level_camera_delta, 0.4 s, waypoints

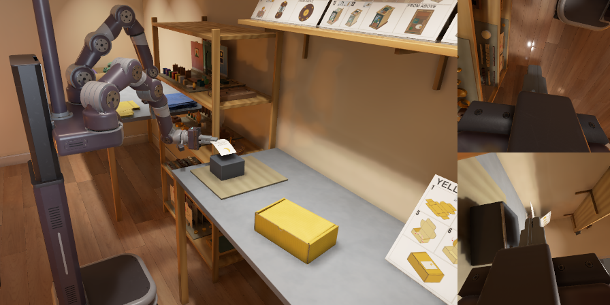R -53 616 1533, 97 -1 -24, -1 -100 1, 0. L -369 574 1746, 0 100 0, -86 1 -51, 0. Base. Camera 756, 1 40 92, 100 -2 0

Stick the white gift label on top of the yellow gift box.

R488473497500500500499 L500500500500500500501 B500500500
